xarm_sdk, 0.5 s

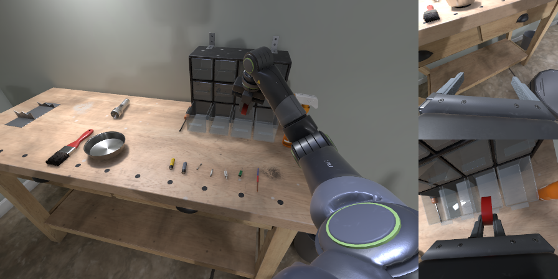R 604 -509 1038, 30 -16 -94, -80 -58 -16, 19. L 608 328 842, 28 -77 -57, -96 -23 -16, 110. Camera 129 -47 1409, 66 -42 -62, -54 -84 0
right.set_servo_cartesian([603.7, -509.0, 1038.3, -170.6, -17.9, -56.8])
right.set_gripper_position(144)
left.set_servo_cartesian([607.6, 328.4, 841.5, -164.7, -53.9, -88.8])
left.set_gripper_position(850)

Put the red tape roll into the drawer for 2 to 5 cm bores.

right.set_servo_cartesian([641.9, -541.4, 1029.7, -179.7, -15.3, -46.1])
right.set_gripper_position(3)
left.set_servo_cartesian([607.4, 328.4, 841.5, -164.6, -53.9, -88.9])
